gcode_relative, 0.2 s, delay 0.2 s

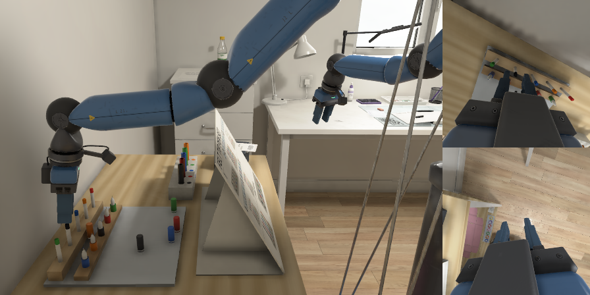R 657 81 952, 30 9 -95, 43 -90 5, 34. L 27 802 915, -4 13 -99, 96 27 0, 28. Base. Camera -696 461 1345, 94 0 -35, 0 -100 1

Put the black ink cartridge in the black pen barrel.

T2 G91 G1 X-0.2 Y-0.9 Z-0.4
